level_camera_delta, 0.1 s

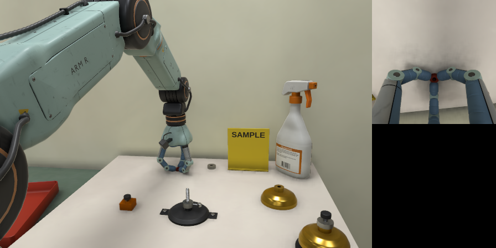R -38 362 846, 0 100 1, -62 0 78, 14, tips 0 -15 133, 13 8 133, -13 8 133. Base. Camera 362, -1 25 97, 100 4 0

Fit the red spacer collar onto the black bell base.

R500498500500500500486t500503497i494496495m507497495 B500500500
